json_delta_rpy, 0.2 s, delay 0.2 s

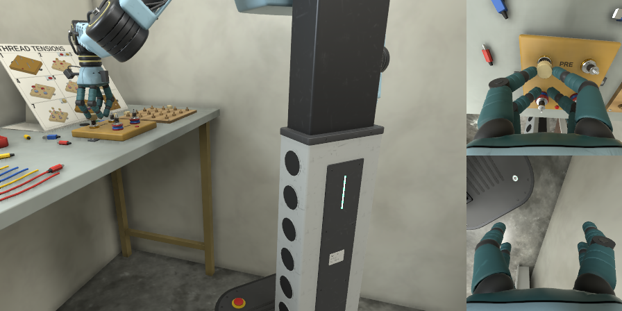R 134 -260 528, 22 -1 -98, 88 -42 20, 112, tips 19 -66 131, 19 66 131, -19 66 131, -19 -66 131. L 353 474 906, 0 1 -100, 76 -64 -1, 20, tips 19 19 131, 19 -18 131, -19 -12 129, -19 12 129. Base. Camera -653 503 1076, 86 -40 -31, -42 -91 -1

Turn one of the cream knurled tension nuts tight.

{"left": {"position": {"x": -0.4, "y": 8.0, "z": 0.2}, "rotation": {"roll": 0.1, "pitch": 0.0, "yaw": -24.8}, "grip": 0.04, "index": {"index_x": 0.0, "index_y": 1.3, "index_z": -0.2}}}
